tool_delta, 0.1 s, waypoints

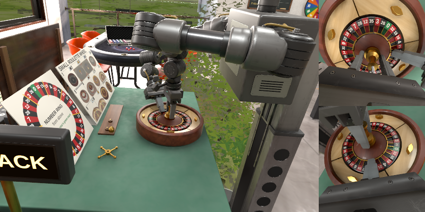R 45 499 955, 34 67 -66, -89 0 -46, 0. L 80 476 888, 0 100 0, -23 0 97, 45. Base. Camera 557, 3 45 89, 100 -6 0

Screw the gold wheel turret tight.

R500500499499500499500 L500501499500500463500 B500500500
